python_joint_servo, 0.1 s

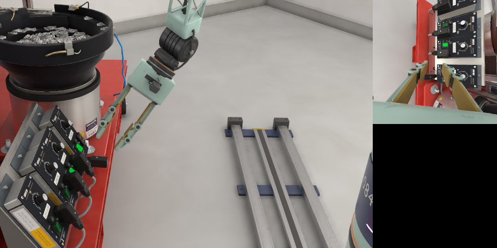R joints 62 79 83 73 41 -36, 619 -643 432, 57 26 -78, 82 -12 56, 52. Torso joints 23. Base. Camera 477 590 1179, -6 -87 -49, -100 4 4
arm.servo_j([1.075, 1.381, 1.453, 1.270, 0.717, -0.623])
arm.gripper.move(0.052)
torso.move(0.023)
base.move(0.000, 0.000, 0.000)

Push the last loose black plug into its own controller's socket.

arm.servo_j([1.053, 1.372, 1.414, 1.138, 0.659, -0.724])
